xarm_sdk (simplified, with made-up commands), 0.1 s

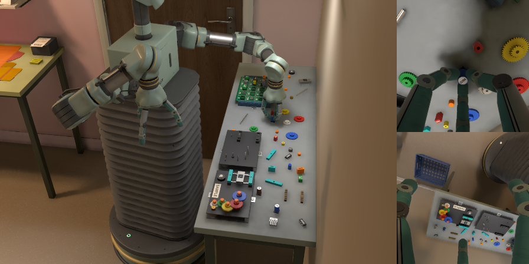R 285 -444 320, 0 0 -100, 0 100 0, 142, tips 0 -82 147, 71 41 147, -71 41 147. L 528 152 28, 0 0 -100, 28 96 0, 12, tips 0 14 147, 12 -7 147, -13 -8 146. Base. Camera 905 -1489 1164, -33 74 -59, 92 38 -4
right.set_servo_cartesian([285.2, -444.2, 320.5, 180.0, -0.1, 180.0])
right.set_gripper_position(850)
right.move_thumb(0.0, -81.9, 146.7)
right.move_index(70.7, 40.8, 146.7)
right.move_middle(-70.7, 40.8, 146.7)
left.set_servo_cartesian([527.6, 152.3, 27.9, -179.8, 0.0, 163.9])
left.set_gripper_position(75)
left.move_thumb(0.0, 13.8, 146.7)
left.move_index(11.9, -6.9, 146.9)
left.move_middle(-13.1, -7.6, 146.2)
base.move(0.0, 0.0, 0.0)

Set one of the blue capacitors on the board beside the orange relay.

right.set_servo_cartesian([285.1, -444.3, 320.5, 180.0, -0.2, 180.0])
right.move_thumb(0.0, -81.8, 146.7)
left.set_servo_cartesian([527.4, 151.9, 43.7, -179.7, 0.0, 163.9])
left.set_gripper_position(0)
left.move_thumb(0.0, 10.2, 144.8)
left.move_index(7.1, -3.8, 144.1)
left.move_middle(-8.9, -5.5, 143.8)
